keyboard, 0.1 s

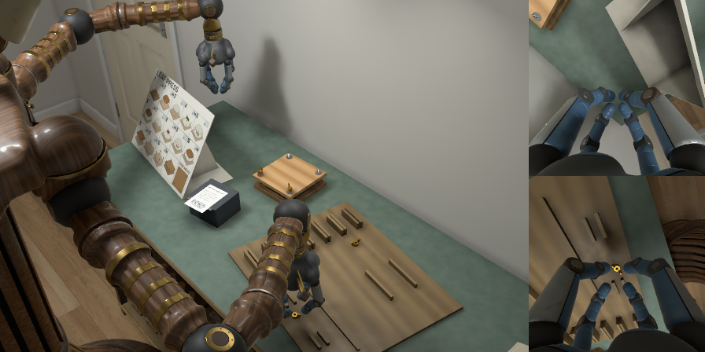R 17 1129 972, 0 100 0, -82 0 57, 41, tips 0 -30 179, 30 0 179, 0 30 179, -30 0 179. L -203 954 1781, 0 100 0, -70 0 -71, 16, tips 0 18 179, 18 0 179, 0 -18 178, -18 0 179. Base. Camera 1193, -3 60 80, 100 5 0

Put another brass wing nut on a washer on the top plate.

R> f10 w1 x1
